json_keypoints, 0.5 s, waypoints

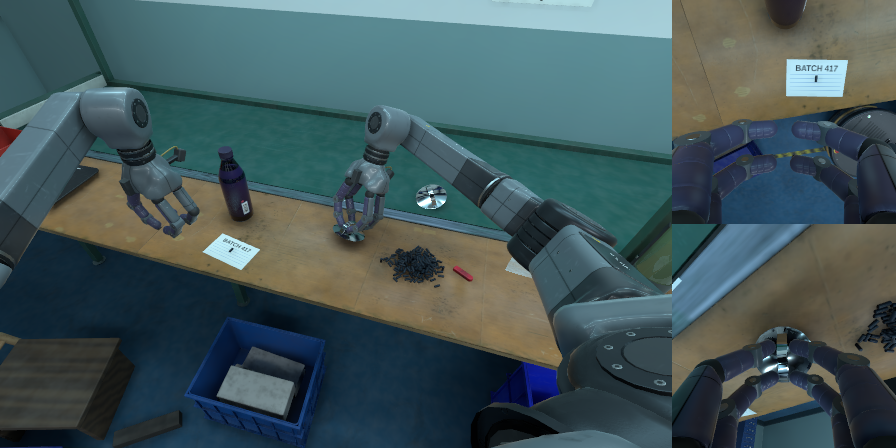R 659 -370 39, -11 37 -92, -97 -23 3, 16, tips 22 -19 175, 22 16 174, -22 16 174, -22 -17 174. L 765 38 126, 0 0 -100, -83 -55 0, 15, tips 22 17 156, 22 -17 156, -22 -17 156, -22 17 156. Camera 123 -39 641, 64 -34 -69, -47 -88 0
{"right": {"points": [672.3, -414.6, 149.7, 676.1, -365.5, 38.8, 641.0, -373.9, 39.7], "thumb": [22.1, -19.2, 174.8], "index": [22.1, 16.1, 174.2], "middle": [-22.1, 16.2, 174.2], "ring": [-22.1, -16.8, 174.2]}, "left": {"points": [764.9, 37.9, 246.3, 750.4, 28.7, 126.2, 779.3, 47.9, 126.3], "thumb": [22.1, 17.0, 155.7], "index": [22.1, -16.9, 155.6], "middle": [-22.1, -17.4, 155.7], "ring": [-22.1, 16.9, 155.6]}}

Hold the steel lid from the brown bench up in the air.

{"right": {"points": [672.3, -414.7, 149.7, 680.5, -364.6, 38.7, 636.6, -375.1, 39.9], "thumb": [22.1, -22.0, 175.7], "index": [22.1, 22.4, 176.0], "middle": [-22.1, 22.5, 175.9], "ring": [-22.1, -22.7, 176.3]}, "left": {"points": [764.9, 38.0, 246.2, 750.6, 28.8, 126.2, 779.3, 48.0, 126.2], "thumb": [22.1, 17.2, 155.6], "index": [22.1, -17.0, 155.6], "middle": [-22.1, -17.6, 155.6], "ring": [-22.1, 17.0, 155.6]}}
